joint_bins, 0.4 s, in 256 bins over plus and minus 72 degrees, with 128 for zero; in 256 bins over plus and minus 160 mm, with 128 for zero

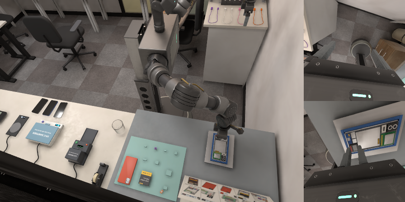R joints -48 134 19 105 -47 18 -41, 482 -469 61, 0 0 -100, -2 -100 0, 20. L joints 139 23 -134 82 -77 46 136, 560 304 301, 0 0 -100, 0 -100 0, 110. Torso joints 718. Base. Camera 364 -984 1128, -26 52 -81, 96 25 -14

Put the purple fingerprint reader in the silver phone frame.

152 108 113 149 116 117 121 47 128 128 128 127 128 128 128 255 127 128 128 128
